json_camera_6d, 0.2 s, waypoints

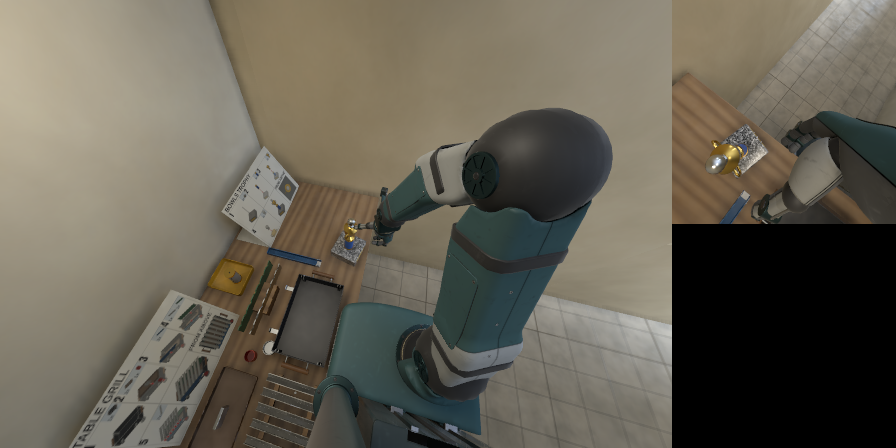R 108 34 783, -59 11 80, 74 47 49, 80, tips 15 -1 124, 21 94 125, 4 94 125. Camera 1026, 0 -52 -85
{"arm": {"position": [0.108, 0.034, 0.783], "rotation": [0.319, -0.877, 0.360, 0.738, 0.468, 0.486], "gripper": 0.080, "thumb": [0.015, -0.001, 0.124], "index": [0.021, 0.094, 0.125], "middle": [0.004, 0.094, 0.125]}}

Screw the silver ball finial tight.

{"done": true}
